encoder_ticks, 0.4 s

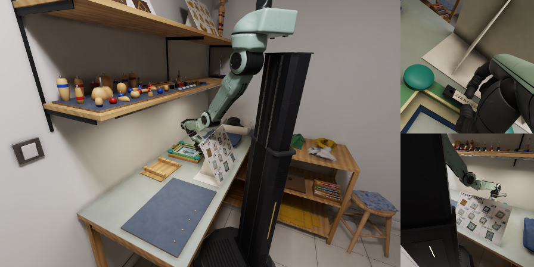R joints 72 31 43 -22 -105 147, 136 -472 46, -3 -1 -100, -79 62 2, 3, tips 23 40 128, 27 70 130, 8 54 76, -13 52 68. Torso joints 820. Base. Camera 481 787 741, -23 -90 -38, -97 24 3
2868,2398,2535,1798,857,3720,3,23,40,128,27,70,130,8,54,76,-13,52,68,820,0,0,2048

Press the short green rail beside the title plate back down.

2869,2394,2545,1796,853,3716,5,23,38,128,26,70,130,8,53,76,-13,52,68,820,0,0,2048
